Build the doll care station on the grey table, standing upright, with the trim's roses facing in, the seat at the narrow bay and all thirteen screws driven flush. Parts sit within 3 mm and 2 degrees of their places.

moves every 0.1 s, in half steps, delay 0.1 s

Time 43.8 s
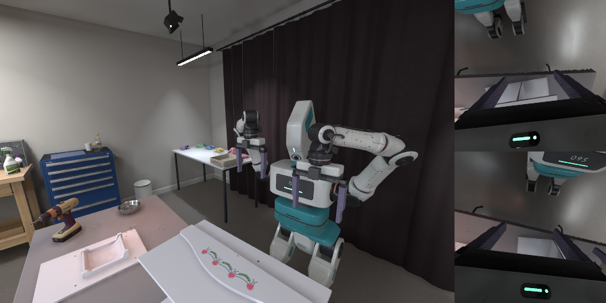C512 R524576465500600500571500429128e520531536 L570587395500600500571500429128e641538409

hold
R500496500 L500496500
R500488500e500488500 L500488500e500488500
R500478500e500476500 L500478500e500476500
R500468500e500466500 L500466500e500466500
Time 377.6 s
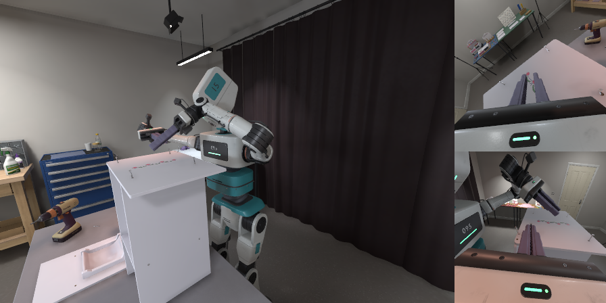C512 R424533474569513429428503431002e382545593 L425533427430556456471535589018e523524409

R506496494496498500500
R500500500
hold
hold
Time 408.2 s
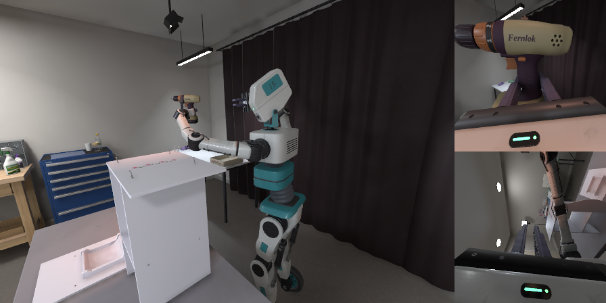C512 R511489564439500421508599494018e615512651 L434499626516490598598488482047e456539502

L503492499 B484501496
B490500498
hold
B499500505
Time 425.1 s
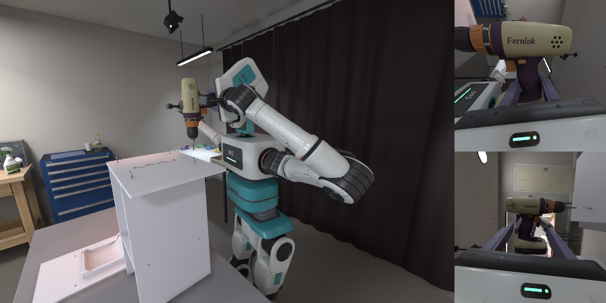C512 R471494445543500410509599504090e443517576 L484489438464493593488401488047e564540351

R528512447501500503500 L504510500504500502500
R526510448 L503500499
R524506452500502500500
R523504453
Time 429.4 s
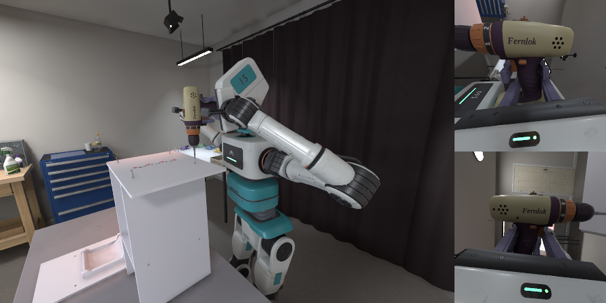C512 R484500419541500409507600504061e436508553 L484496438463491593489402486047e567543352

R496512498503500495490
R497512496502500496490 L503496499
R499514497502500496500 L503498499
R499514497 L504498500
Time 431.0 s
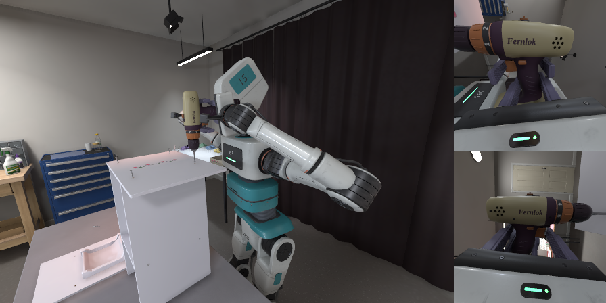C512 R483504418542500409511599505091e434511552 L484499438464491593488402485047e568544352

hold
L502494501500500500500
hold
hold
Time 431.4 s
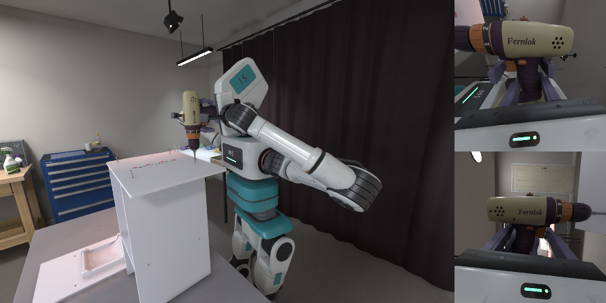C512 R483504418542500409511599505091e434511552 L484499437464491593487402485047e568544352

hold
hold
hold
R499470502500502500500 L499466502499500502500
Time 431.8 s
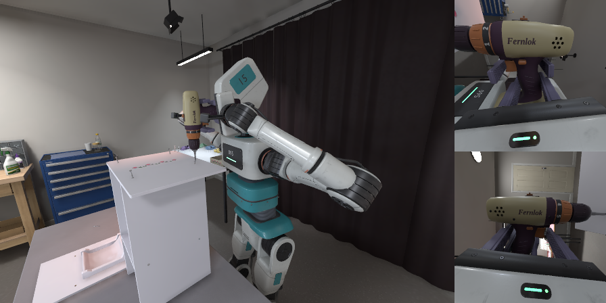C512 R483504418542500409511599505091e434512552 L484499437464491593487402485047e568544352

R492444503501502503500 L492442503498500504500
R462454510500502504500 L462448508497500505500e451462496
R429478514498504504500 L429474514e436460498
R405494516 L405490516501500503500
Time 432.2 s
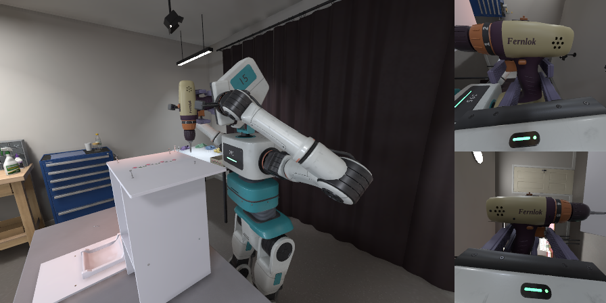C512 R475495420540501408509600505091e437508555 L476490439464492593489402487047e558537351

R401500516 L402496514
R406500514500502500500 L407496512
R411500514 L409494513
R408500515 L408496515499498502500
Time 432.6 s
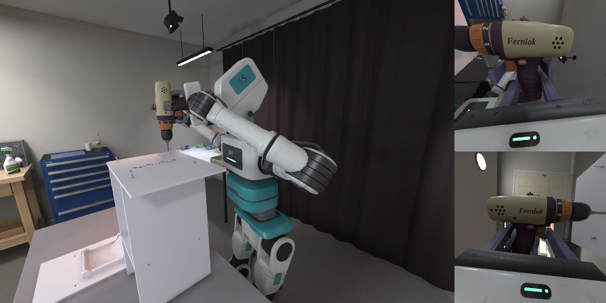C512 R456495422539501408509600504091e435513557 L457491441465491593489402486047e544533352

R405502516e488518497 L408496515
R408502515e488514492 L409496513
R409500513e487514485 L411494514
R409500513e486514478 L411494514
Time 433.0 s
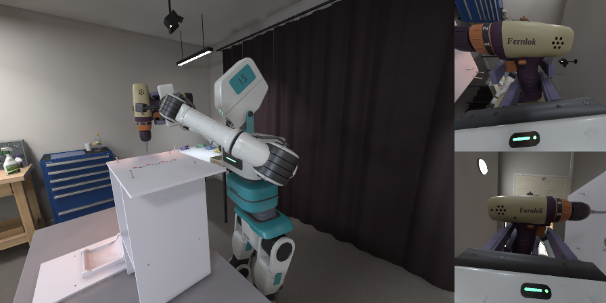C512 R435496426539501408509600505091e432517557 L436491445465492593489401487047e526530357

R409500513e486514473 L411492514
R411500514e486512469 L411492514
R415500514e487510463 L415492514
R427500513e489508463 L429492512
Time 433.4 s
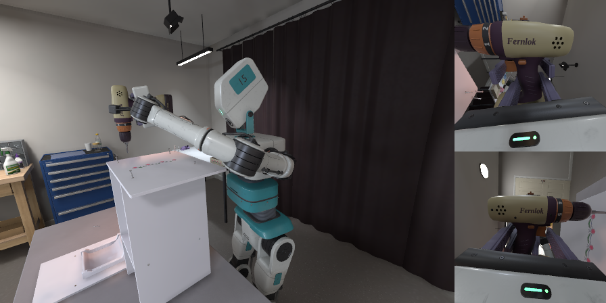C512 R415496429539501408509600505091e429520551 L416492448465492593489401487047e508528366

R445500508e492506467 L446490509
R473498505e495502482 L475490506
Re500500496 L497490501499498502500
hold
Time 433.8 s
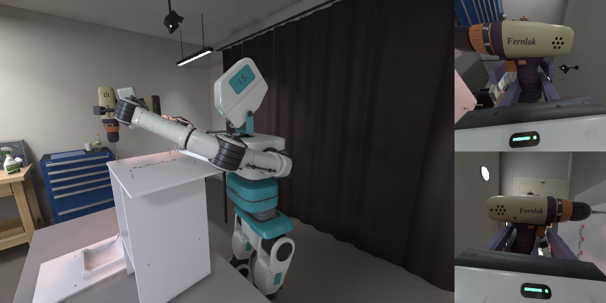C512 R404497430539501408509600505091e427522544 L405492449464492593489402487047e498527375

hold
R502498501498500499500
hold
hold
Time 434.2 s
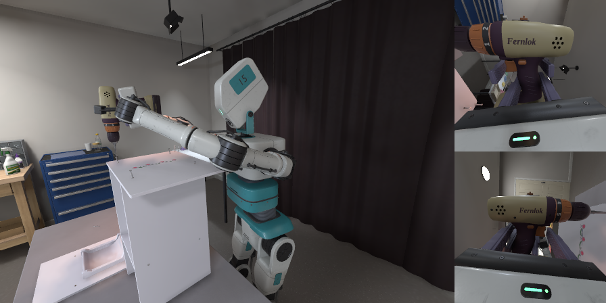C512 R404497430539500408509600504091e427522544 L406492449464492593489401487047e498527375

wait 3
R502498501 L504492500
R503496499 L504490500
hold
hold
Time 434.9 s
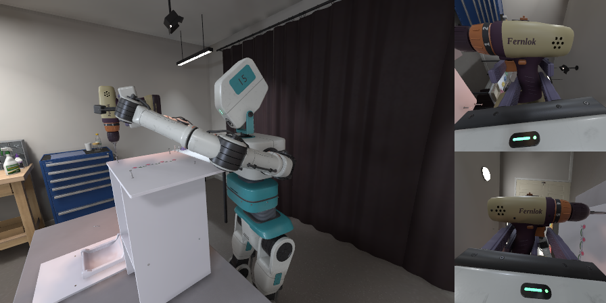C512 R405496430539500408509600504091e427522544 L406491449464492593489401487047e499527375

hold
R503506499 L504502500
R504514497 L504510497
R501516498 L502510496
R500512500 L503506499
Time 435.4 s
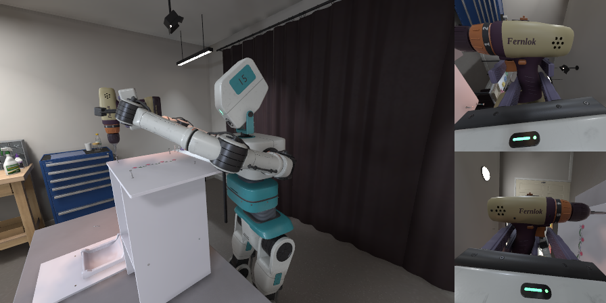C512 R405498429539500408509600504091e427523544 L406494448464492593489401487047e499528374

R502510501 L504502502
R504508502 L504502502
R504504502 L504498502
R504502502 L503496504
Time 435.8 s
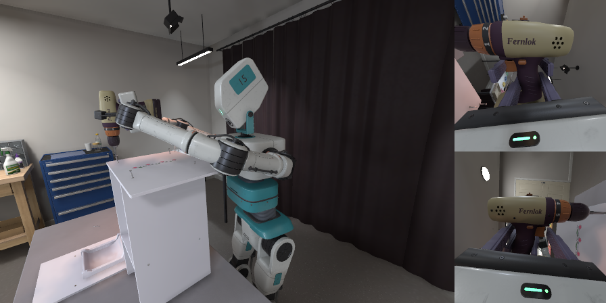C512 R404501429539500408509600504091e426524545 L406496448464492593489401487047e499529373

R504500506 L503494508
R504498511 L503494513
R503498513 L505494513
R504498511 L505492513503502499500
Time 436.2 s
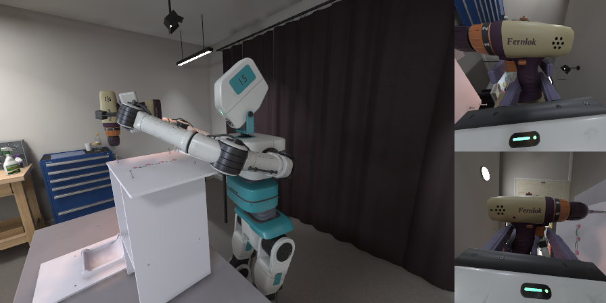C512 R405501431539500408509600504091e426524546 L406496449463492593490401488047e499529373

R503498508501500498500 L505494509
R503500504
L503496504504500497500
R503500499501500498500
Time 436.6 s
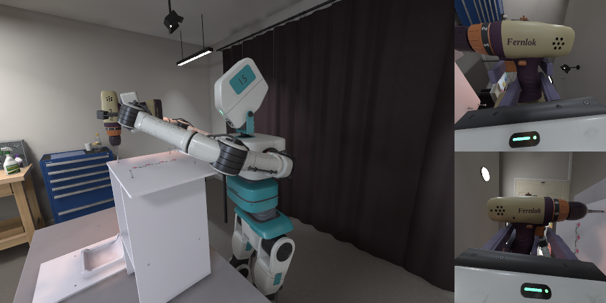C512 R405501432539500408510599504091e426524547 L406496451464492593490401487047e499529373

hold
L502498501
R502500501
hold
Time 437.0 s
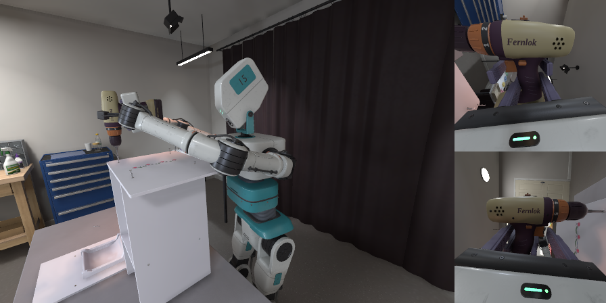C512 R405501432539500408511599505091e426524547 L406496451464491593490401487047e499530373

hold
hold
hold
hold
R500500500
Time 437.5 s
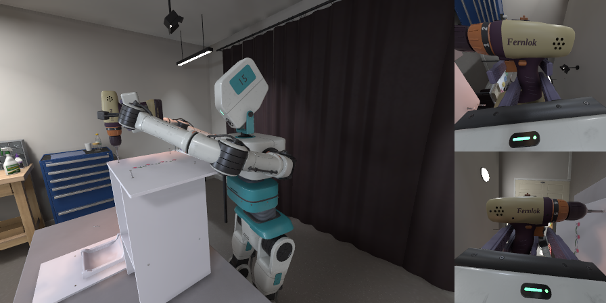C512 R405501432539500408511599505091e426524547 L406496451464491593490401487047e499530373

hold
hold
hold
R499498497 L499496497
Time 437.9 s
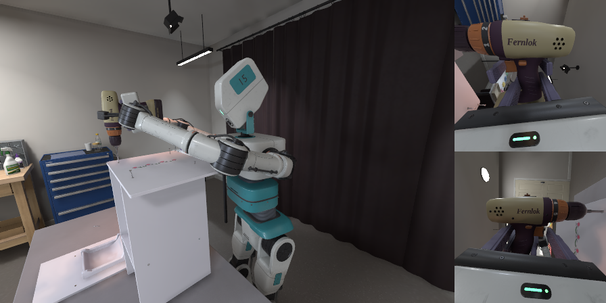C512 R405501432539500408511599505091e426524547 L406496451464492593489401487047e499530373

R498498495 L498496495
R500500496
hold
hold
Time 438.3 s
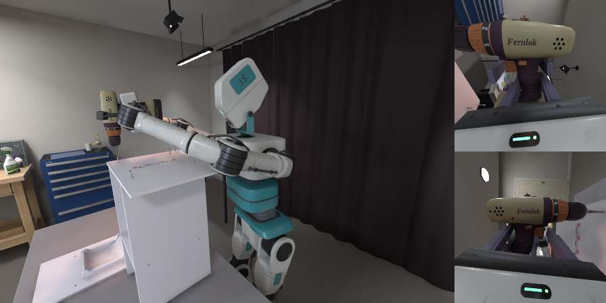C512 R404501431539500408511599505091e426524546 L406496450464491593489402487047e499530373

hold
R500500500500500500460
R500500500500500500460
R502498501500500500460
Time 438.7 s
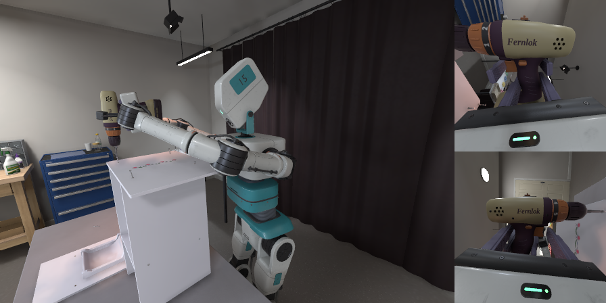C512 R404501431539500408511599505091e426524546 L406496450464492593489401487047e499530373

R502498501
R500508500502500501460
R496514498503500499490
R497514496504500497490
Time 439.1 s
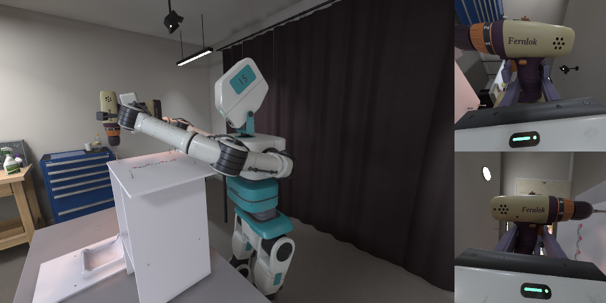C512 R405499432540499408510599503061e426524546 L406496450464491593488402485047e499530373

R492518494504502497490 L498500499
R494516495504502497490 L502498501
R495518496504502497490 L502500501
R495518496 L502502501
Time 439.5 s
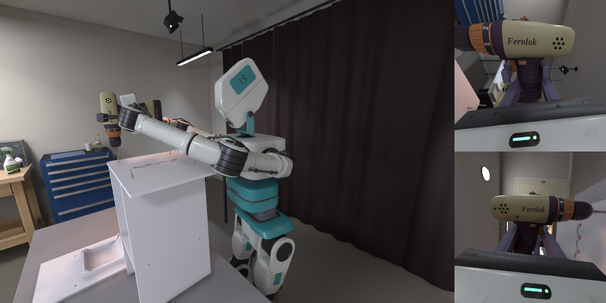C512 R405500431540500408510599504061e426524546 L406497450463491593488402485047e499531373

R495520496 L502502501498502499500
R495520496 L502504501
R495522496504500497500 L502504501
R495522496 L503506499499500497500
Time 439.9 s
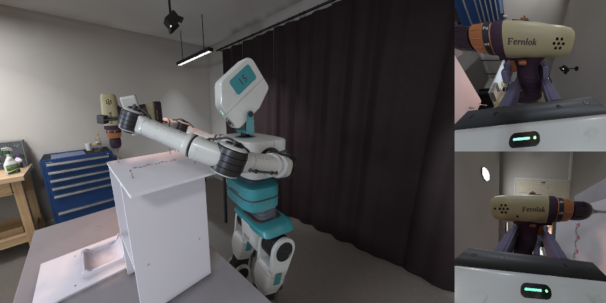C512 R405502432539500408510599504060e426525547 L406498450464491593488402485047e499531372

R495522496 L503506499
R495524496 L503506499
R494524495 L501506498
R494522495 L501506498
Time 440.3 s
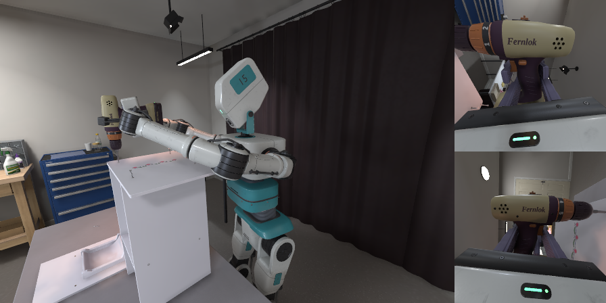C512 R405503432540500408509599504060e426526547 L406499450463491593488402485047e499532372

R494522495 L501506498
R494522495 L501506498
R494522495 L501506498
R494522495 L501504498
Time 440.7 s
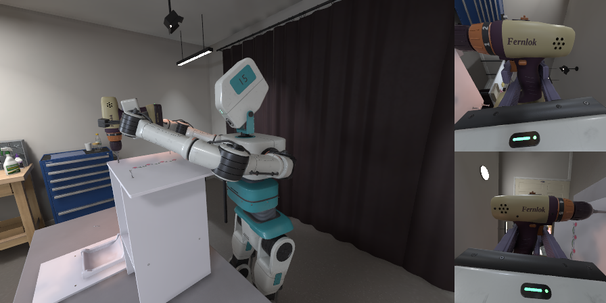C512 R405504432540500408510599504060e426526547 L406501450463490593488402485047e499533371

R494522495 L503504499
L503504499
R494520495 L503504499
R494520495503502495500 L503504499
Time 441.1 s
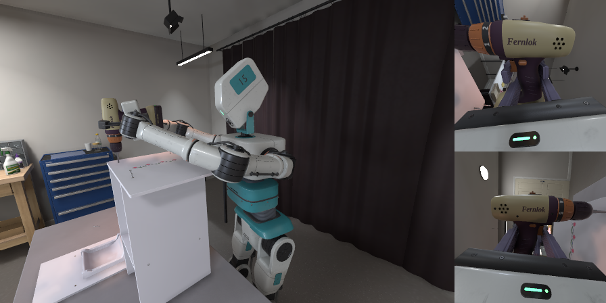C512 R405505432540500408510599504060e426527548 L406502450463490592488402485047e499534371

R494522495 L504506497
L503506495
R490524493 L501508494
R490526493 L501510494
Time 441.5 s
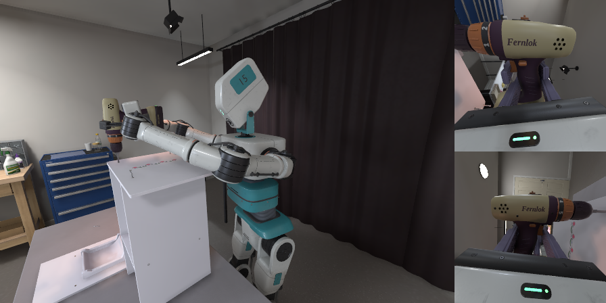C512 R406506432541500409509600504061e425527547 L406502451463490592490402485047e499534371

hold
R488526492 L499510493
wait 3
R487526491504504493529
hold
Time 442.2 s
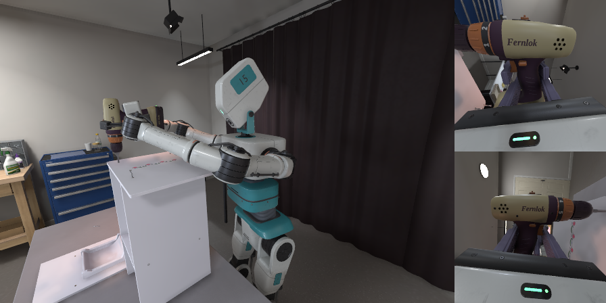C512 R406506432541500409508600504061e425527548 L406502451463490592490402485047e499535370

hold
hold
hold
hold
L496512503
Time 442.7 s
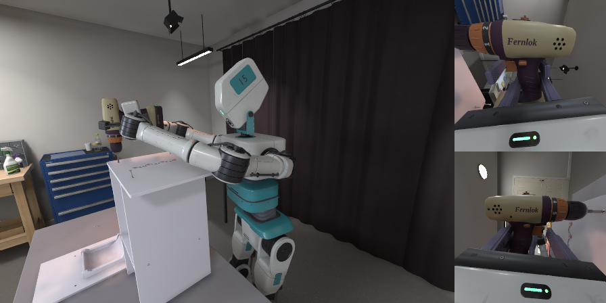C512 R406508431541500409510599505090e425528548 L407502450464490593489402485047e499534371

hold
hold
hold
hold
hold
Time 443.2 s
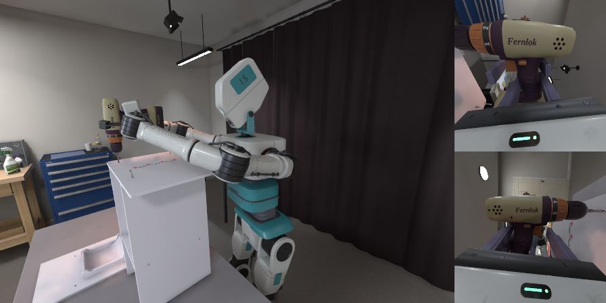C512 R405508431540500408510599504090e425528548 L407502450464491593489402486047e499534371

hold
hold
hold
hold
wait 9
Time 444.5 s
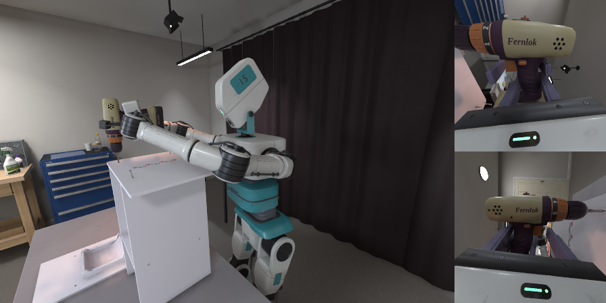C512 R405508431540500408510599504090e425528549 L407502450464491593489402486047e499534371

hold
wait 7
R493476496503498499500 L496480500499500497500
R496448498503494504500 L497452501
R516438512502490505500e511462474 L513428511501500503500e506458514
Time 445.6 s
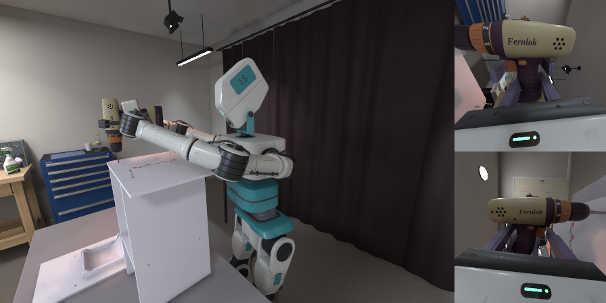C512 R404503431542501409509599506090e426525545 L405500450464493593486402487047e499531372

R539446530502490505500 L534428530498498508500e516460503
R557468552500490504500 L555456556e528470489
R564490569501490503500 L564480569499500502500
R566500575500494500500 L564496574498502499500
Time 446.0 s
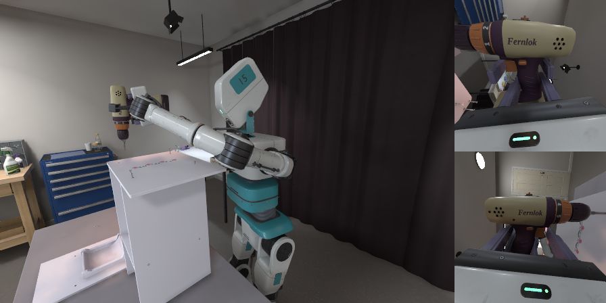C512 R413496439548503412506600507090e428521548 L414491459463492593489401488047e502525372

R568502575 L567494573498502499500
R569502576498498499500 L569494574
R570500575e536518585 L569494574
R569500574499498497500e538518577 L567496573498500499500
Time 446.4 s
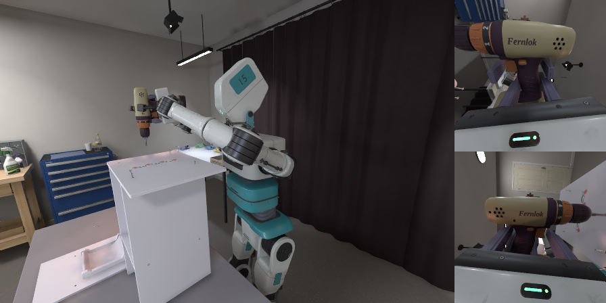C512 R427496455549502413506600506090e433525568 L428491475463493593487402488047e508522369

R567502573e540526573 L566496570
R567502573e541530567 L566496570497502501500
R563500571500498500500 L562496568497502501500
R553500560 L551496559498500499500
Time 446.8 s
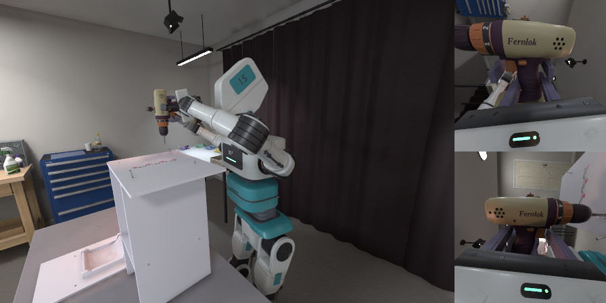C512 R441497471549501413508600505090e442530585 L442492491464495593486402489047e512515371

R542500545499498497500 L539496544
R524502523 L519494520
hold
R501500498 L498494495
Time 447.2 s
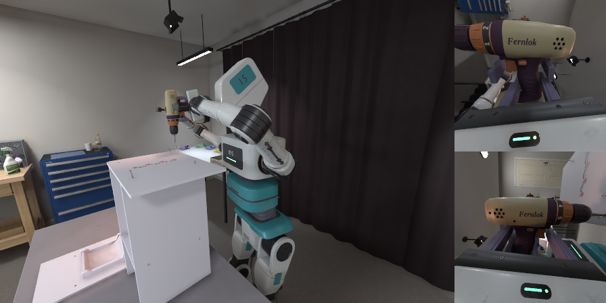C512 R449497480549500413509599505090e448536593 L449492500463496593485402490047e513509374

hold
L502494501
hold
hold
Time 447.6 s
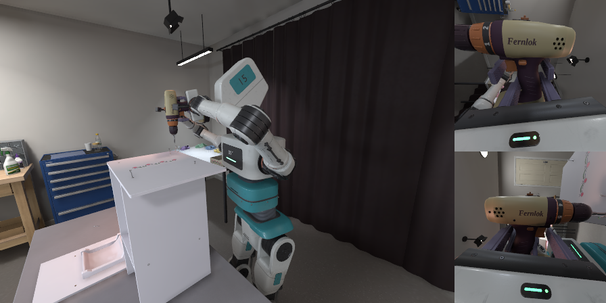C512 R449497480550500413509599505090e448536593 L449492499463496593485402490047e513509374

hold
hold
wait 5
R506506501 L504502500
R508512502 L508508502
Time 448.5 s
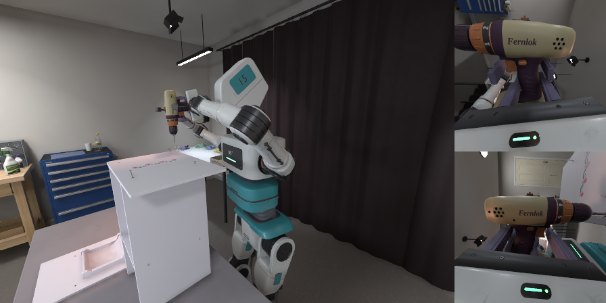C512 R449497480550500413509599505090e448536593 L449492499463496593485402489047e513509374

R508512502 L508508502
R504510502 L506504501
R502510501 L503504499
R503510499 L500504500
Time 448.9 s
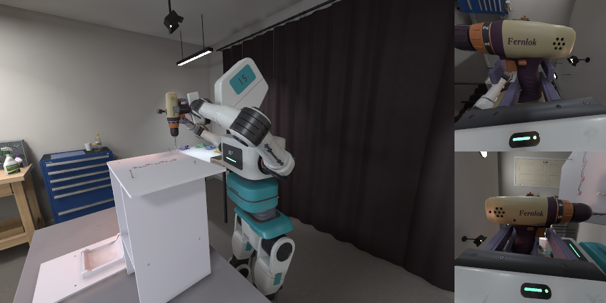C512 R449500480550500413509599505090e449538594 L450495499463496593485402489047e513511373

R503506499 L500502500
R500502500
R496500498 L496500498
R494500495 L494500495
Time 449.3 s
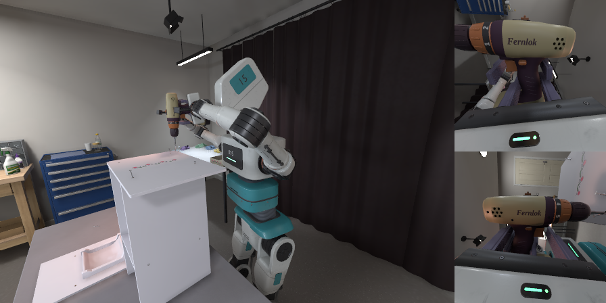C512 R450501480550500413509599505090e449538594 L450495499463496593486401490047e513511373

R494500495 L492500494502500496500
R494500495 L492500494
R495500496501500498500 L494502495
hold
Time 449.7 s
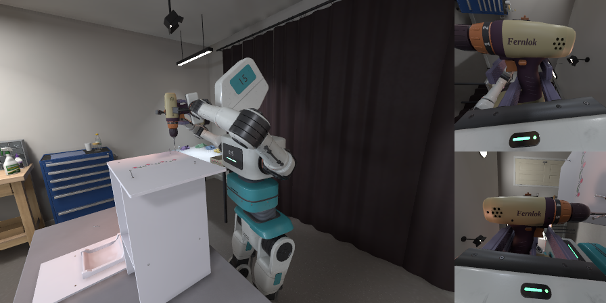C512 R448501479550500413509599505090e448538594 L449495498463495593485402489047e512512373

L496504498502500496500
R498502499
R498502499503500499500
hold
